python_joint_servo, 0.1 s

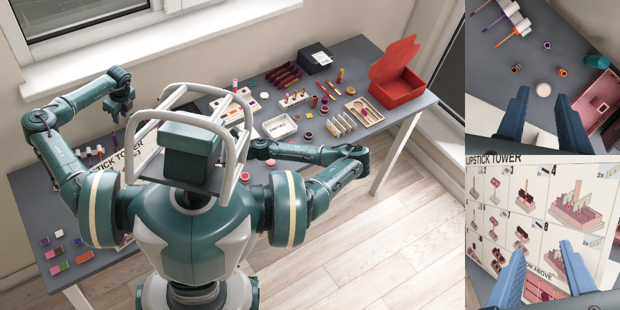R joints 66 46 -100 104 -15 20 -106, 412 2 188, 8 95 -29, 100 -9 0, 38. L joints 91 41 -100 78 -99 82 -84, 565 293 210, 10 17 -98, 84 -54 -1, 29. Torso joints 486. Base. Camera -478 -58 1366, 60 -3 -80, -1 -100 2
right.servo_j([1.159, 0.800, -1.749, 1.819, -0.260, 0.347, -1.853])
right.gripper.move(0.038)
left.servo_j([1.587, 0.724, -1.750, 1.370, -1.719, 1.433, -1.471])
left.gripper.move(0.029)
torso.move(0.486)
base.move(0.000, 0.000, 0.000)

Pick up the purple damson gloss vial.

right.servo_j([1.158, 0.800, -1.748, 1.817, -0.259, 0.349, -1.854])
left.servo_j([1.587, 0.722, -1.751, 1.368, -1.719, 1.433, -1.471])
base.move(-0.011, 0.018, -0.002)
